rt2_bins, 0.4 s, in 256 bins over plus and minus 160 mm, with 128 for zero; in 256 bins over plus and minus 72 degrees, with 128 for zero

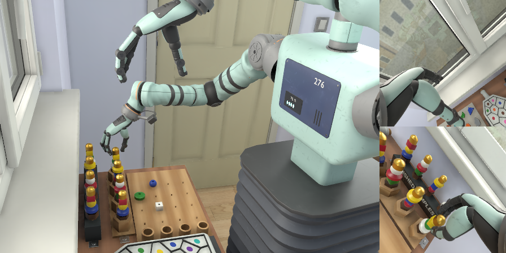R 457 -369 123, -1 -1 -100, 100 7 -1, 27, tips 12 20 104, 20 59 105, 6 59 105. L 481 82 530, 0 0 -100, -100 0 0, 81, tips 13 10 103, 18 -89 104, 3 -90 105. Base. Camera 637 590 705, -36 -82 -45, -93 37 8

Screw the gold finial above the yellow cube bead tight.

0 128 128 128 128 128 211 168 128 128 128 128 128 128 128 128 128 128 128 128 128 128 128 0 128 128 128 128 128 128 128 128 128 128 128 128
